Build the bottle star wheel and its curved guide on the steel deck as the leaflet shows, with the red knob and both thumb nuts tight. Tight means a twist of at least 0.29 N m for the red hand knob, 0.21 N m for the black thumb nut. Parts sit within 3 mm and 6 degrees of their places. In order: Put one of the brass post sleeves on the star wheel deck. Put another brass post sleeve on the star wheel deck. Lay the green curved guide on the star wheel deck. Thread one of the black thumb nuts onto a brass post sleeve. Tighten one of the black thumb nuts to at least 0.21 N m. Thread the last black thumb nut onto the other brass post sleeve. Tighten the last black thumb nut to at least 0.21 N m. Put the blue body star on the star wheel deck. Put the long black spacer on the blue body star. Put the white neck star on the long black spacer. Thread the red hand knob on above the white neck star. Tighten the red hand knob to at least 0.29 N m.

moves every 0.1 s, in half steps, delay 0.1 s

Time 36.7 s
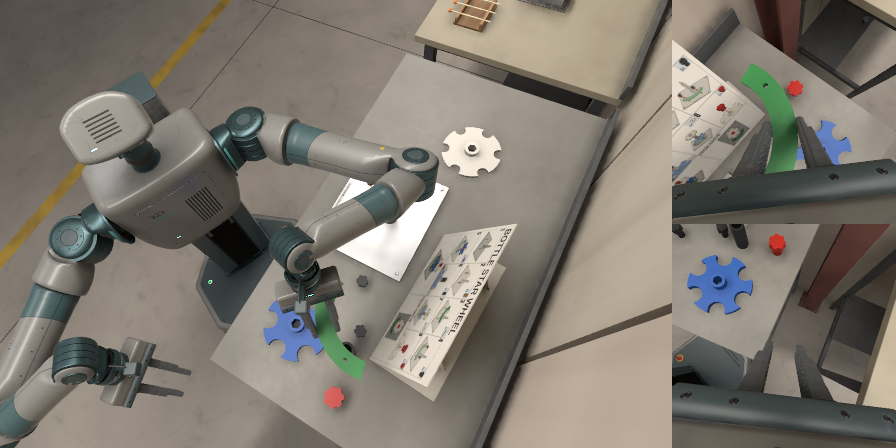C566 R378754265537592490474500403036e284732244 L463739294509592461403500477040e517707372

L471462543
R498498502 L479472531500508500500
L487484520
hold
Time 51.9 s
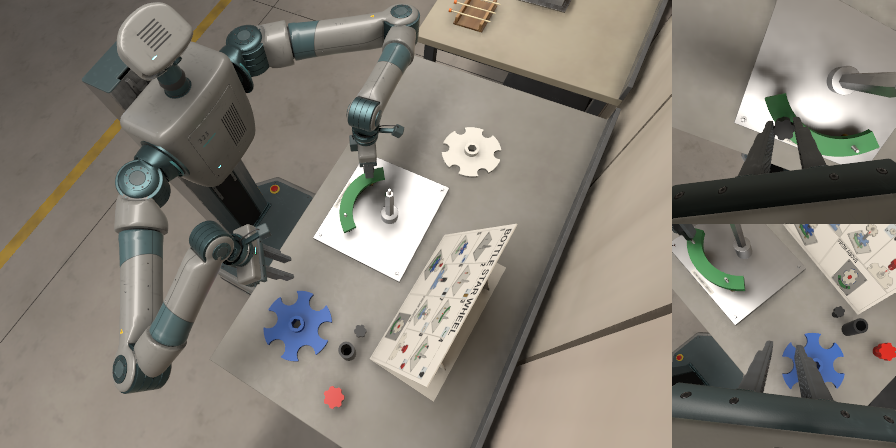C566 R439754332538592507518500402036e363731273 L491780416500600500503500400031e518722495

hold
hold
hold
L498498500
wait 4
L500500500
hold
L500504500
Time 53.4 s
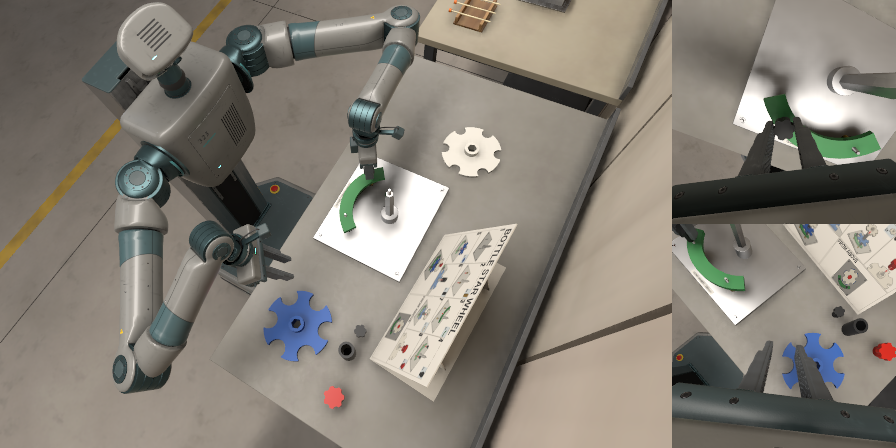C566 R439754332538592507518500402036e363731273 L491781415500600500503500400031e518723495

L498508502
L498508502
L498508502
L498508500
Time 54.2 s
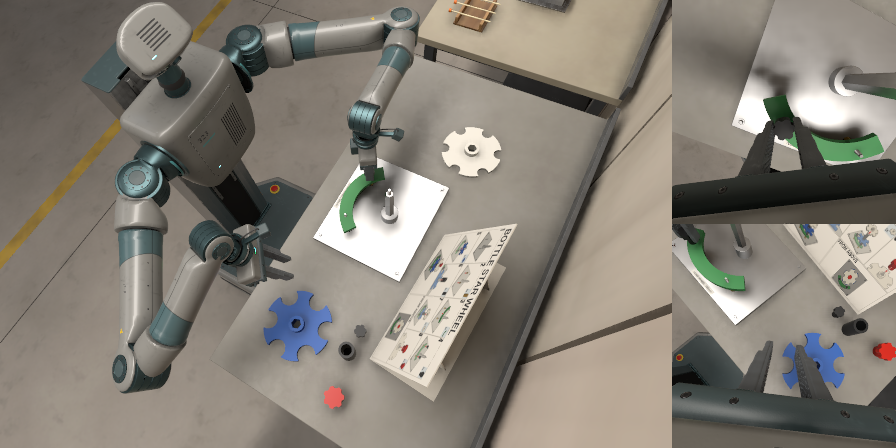C566 R439754332538592507518500402036e363732273 L491783415500600500503500400031e518724495

hold
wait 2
L500498500500542500500
L500498500500586500500
L500498500500622502500
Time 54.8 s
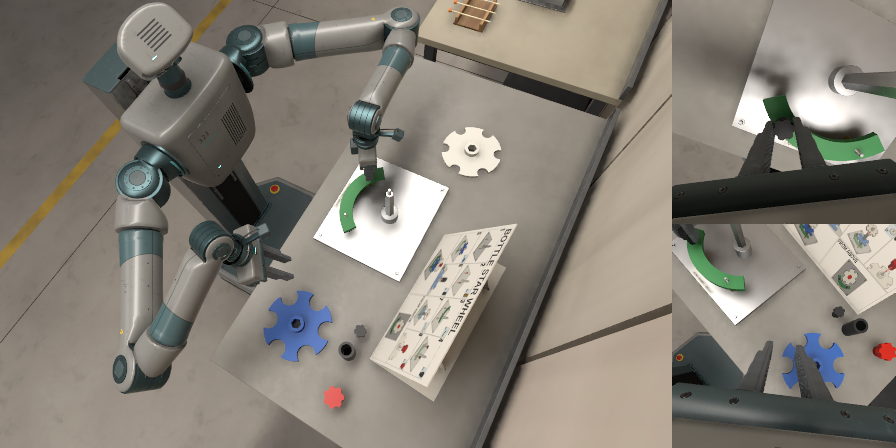C566 R439754332538592507518500402036e363731273 L491783415500600500492500400031e518724495

L500498500500634502500
L500498502498638502500e498498498
L500498502498638502500
L500498502498638500500
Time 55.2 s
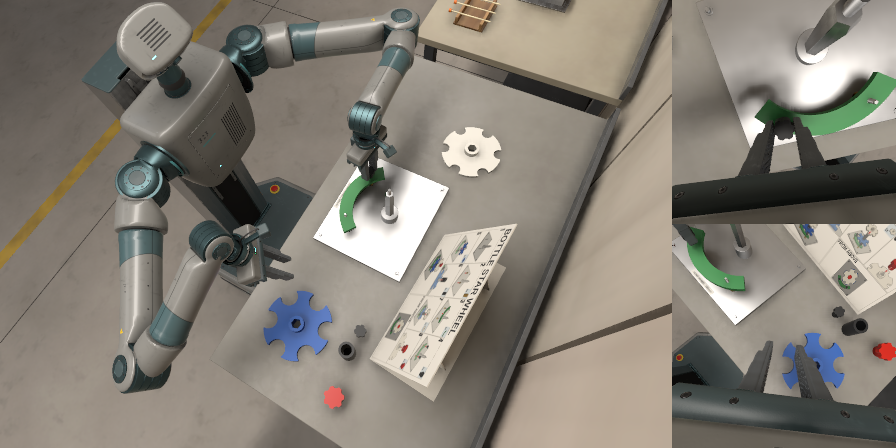C566 R439754332538592507518500402036e363731273 L491783415500600501426500433031e518724495

L500498502498638502500
L500498502498638502500
L500498502498640502500
L500498502500640502500e500500498
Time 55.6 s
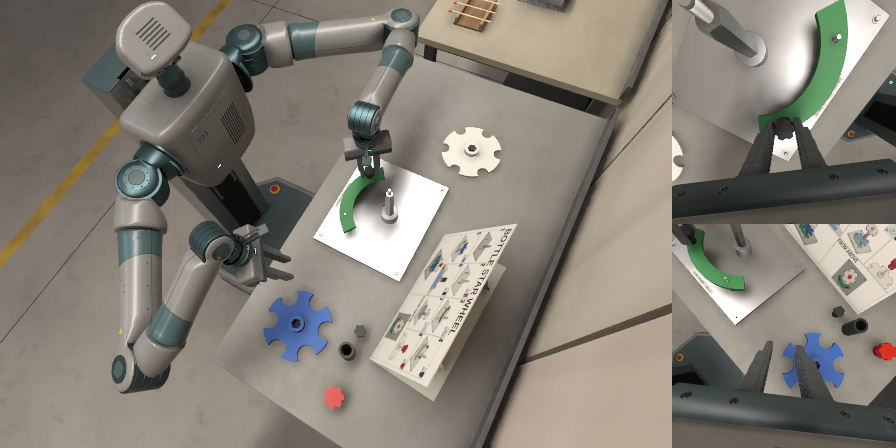C566 R439754332538592507518500402036e363731273 L491783415500600500401500515031e517724495

L500498502500640502500
L500498502500638502500
L500498502500638502500
L500498502500638502500e500500500
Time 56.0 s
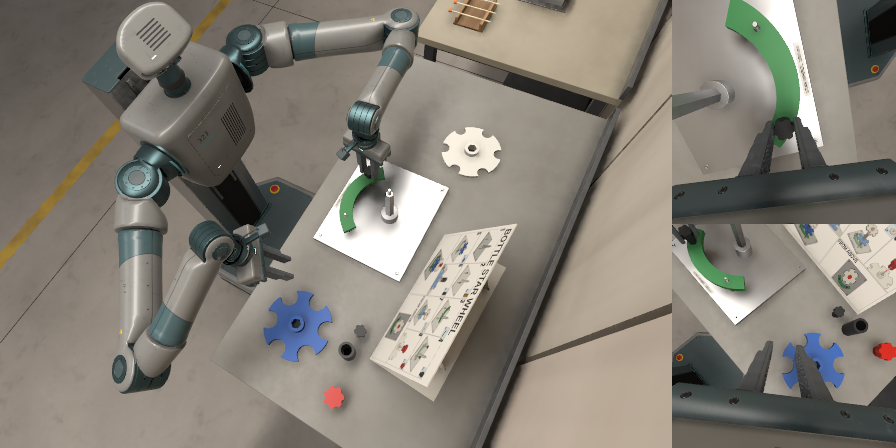C566 R439754332538592507518500402036e363731273 L491783415500600500433500575031e517725495

L500498502500638502500
L500498502500638502500
L500498502500634502500
L500498502500610500500e500496498
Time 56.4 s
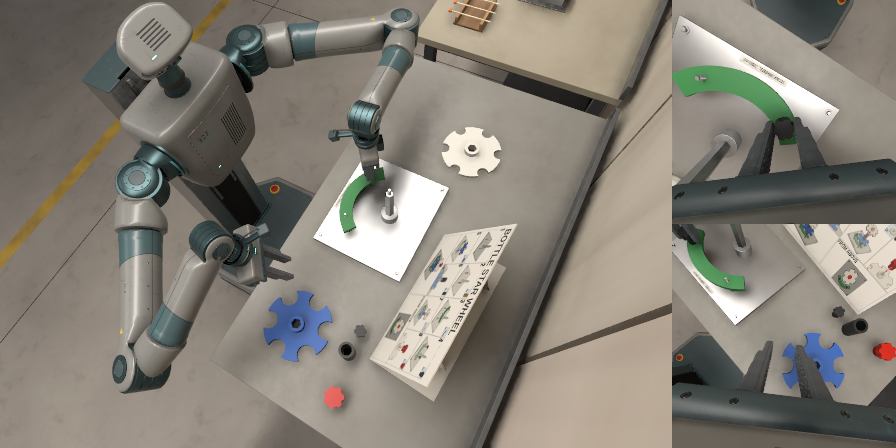C566 R439754332538592507518500402036e363731273 L491783415500600500515500599031e517725495

L500498500500582500500
L500498500500560500500
L500498500500550500500
L500498500500548500500
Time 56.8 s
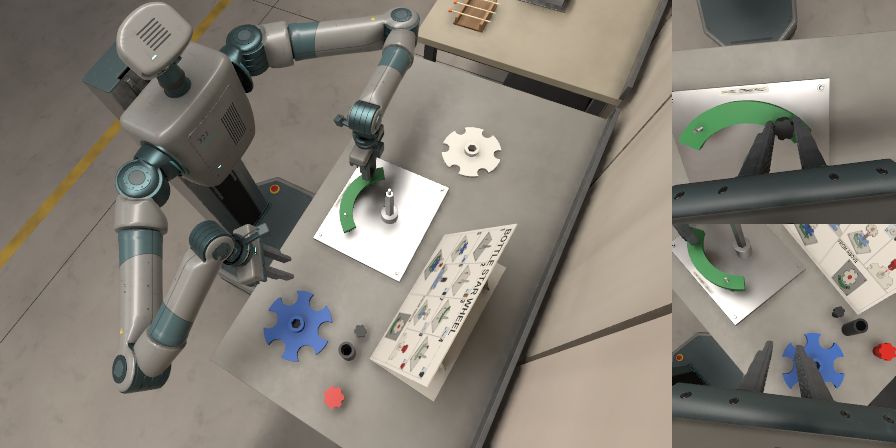C566 R439754332538592507518500402036e363731273 L491783415500600500551500586031e518724495

L500498500500552500500
L500498500500576500500
L500498500500602500500
L500498500500624500500
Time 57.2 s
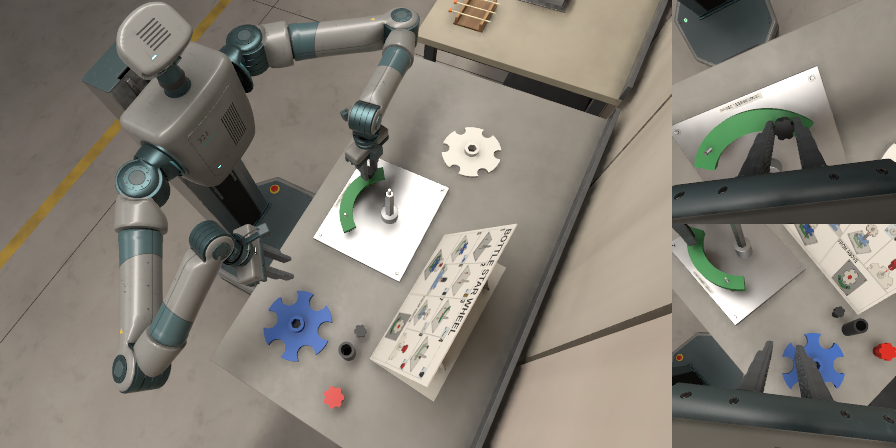C566 R439754332538592507518500402036e363731273 L491783415500600500578500563031e517724495

L500498500500628500500e500498496
L500498500500602500500
L500498500500566500512
L500498500500534500500
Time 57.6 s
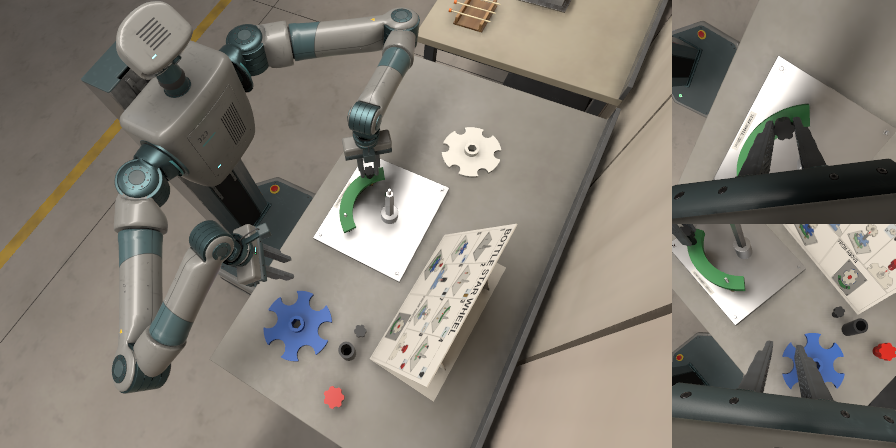C566 R439754332538592507518500402036e363731273 L491783415500600501600500503031e518724495

hold
hold
L498498502500494500500
L498498502500454500500
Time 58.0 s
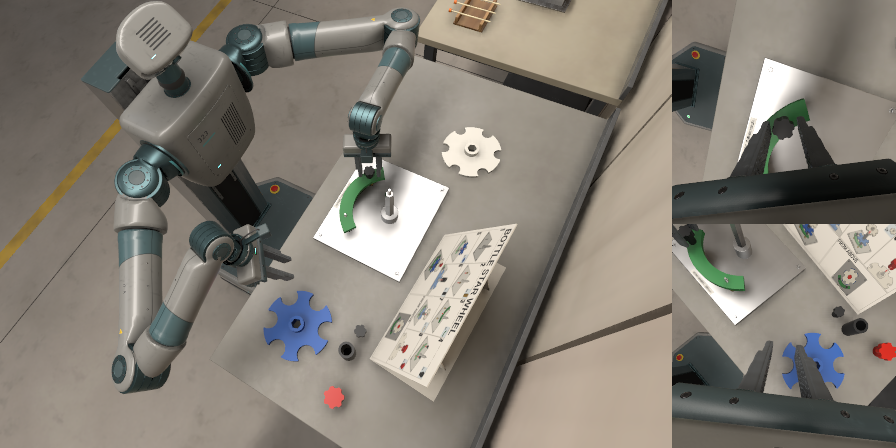C566 R439754332538592507518500402036e363731273 L491783415500600501600500493043e518724495

L498498502500410500500
L498500502500376500500e500500500
L500500502500360500500
L500498502500356500500
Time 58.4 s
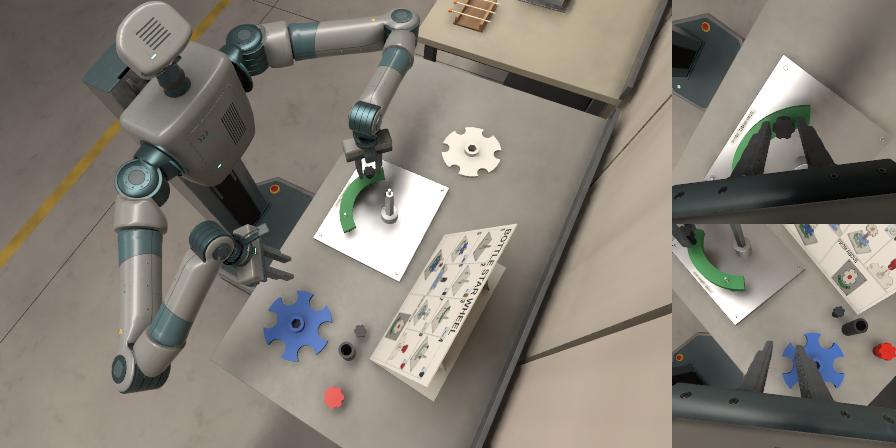C566 R439754332538592507518500402036e363731273 L491783415499600501591500541043e518724495

L498498502500354500500
L498498502500354500500e500496500
L498500502500354500500
L498498502502354500500
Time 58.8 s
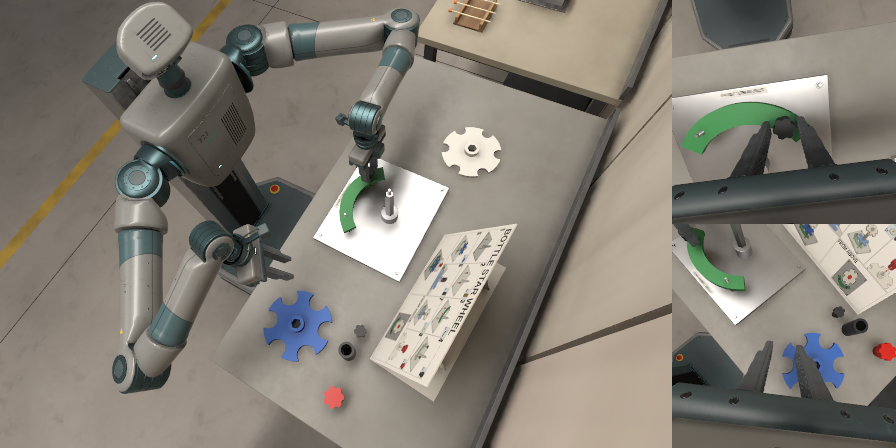C566 R439754332538592507518500402036e363731273 L491783415499600500521500598043e518724495

L498498502502354500500
L500498502500354500500
L498498502500354498500
L498498502500354498500e500498498
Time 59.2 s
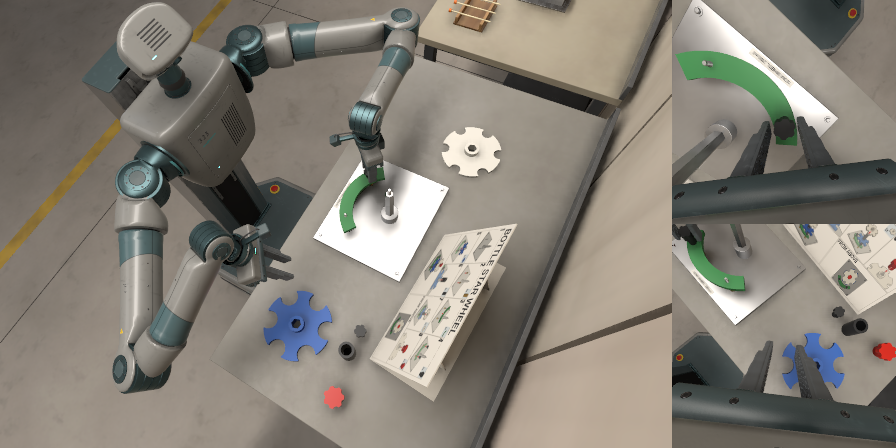C566 R439754332538592507518500402036e363731273 L491783415499600500451499587043e518724495

L498498502500358500500
L500498502500384500500
L500500502500414500500
L498500502500438500500
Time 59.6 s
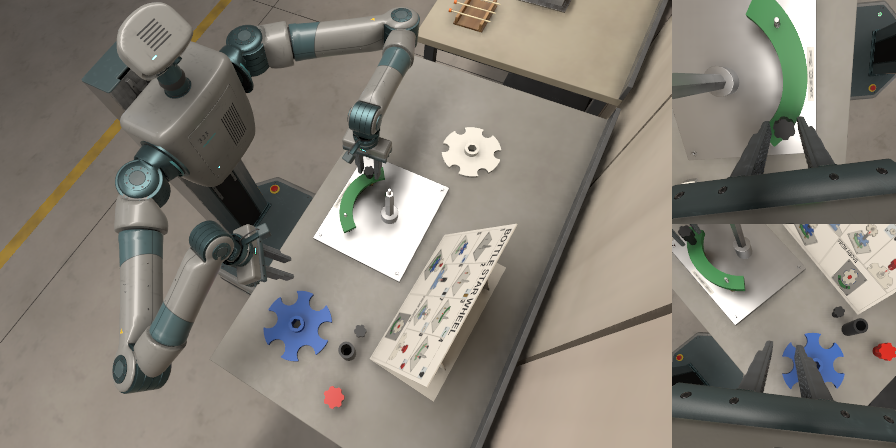C566 R439754332538592507518500402036e363731273 L491783415499600500403499525043e518724495

L498498502500448500500
L498498500500450500500
L498498502500446500500
L500500502500422500500
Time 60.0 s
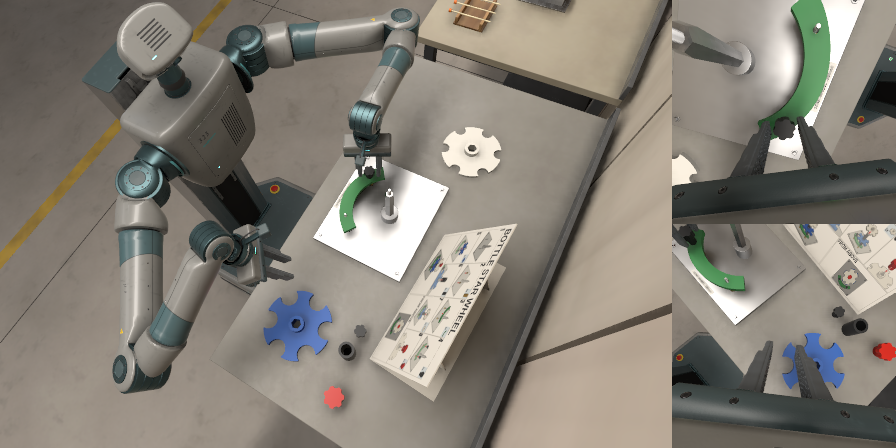C566 R439754332538592507518500402036e363731273 L491783415499600500400499499043e517725495

L500498502500392498500e500496498
L500498502502370498500
L498498502502358498500
L498498502500356500500
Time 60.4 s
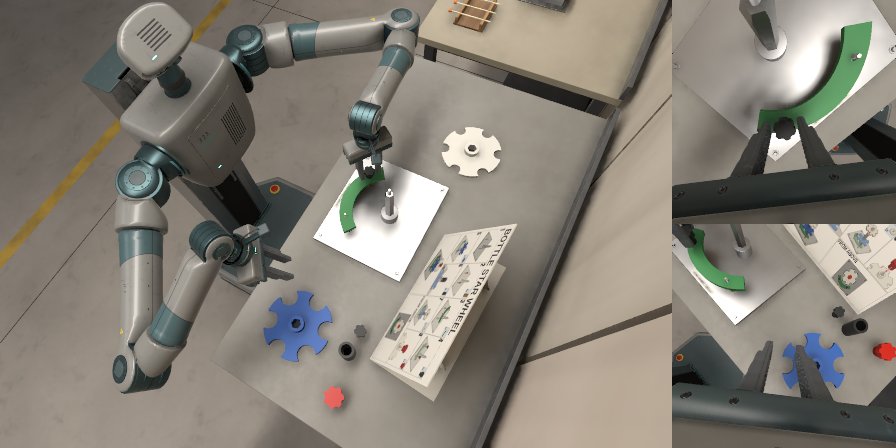C566 R439754332538592507518500402036e363731273 L492783415500600501418500443043e518724495

L498498502500354500500e500502502
L498498502500354500500
L498498502500354500500
L498500500500354498500e500500496
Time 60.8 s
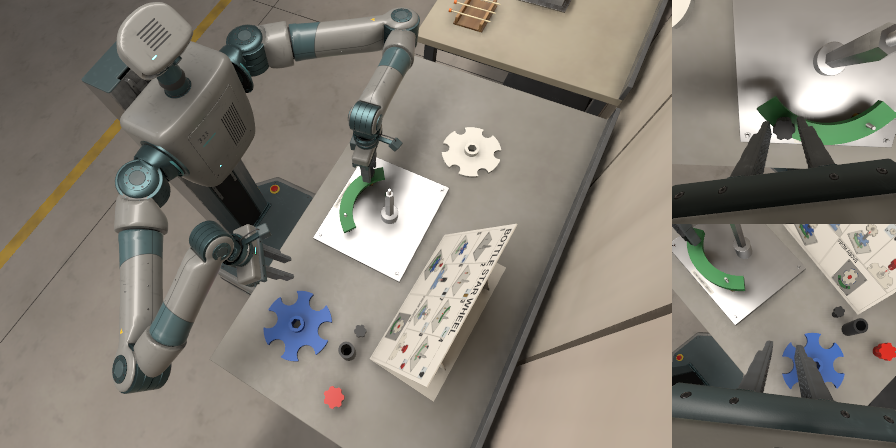C566 R439754332538592507518500402036e363731273 L491783415499600500487500401043e517724495

L500500502502360498500
L500498502502392500500
L500498502500428500476
L498498502500462500500
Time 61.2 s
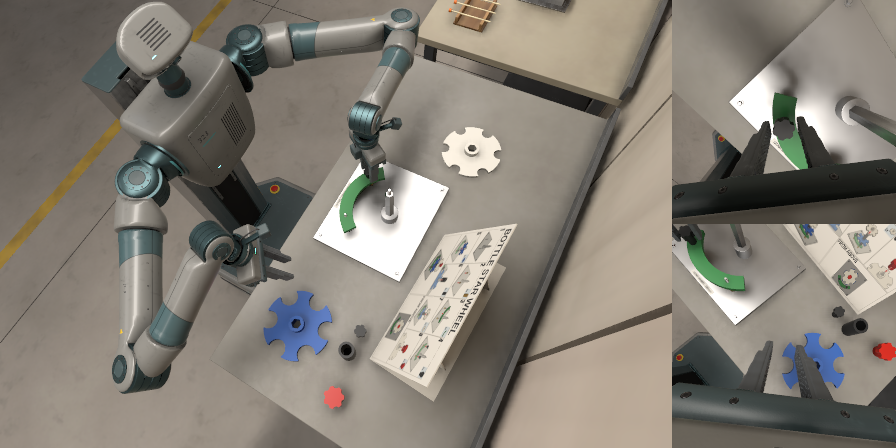C566 R439754332538592507518500402036e363731273 L491783415499600501556501417040e517724495

hold
hold
hold
hold
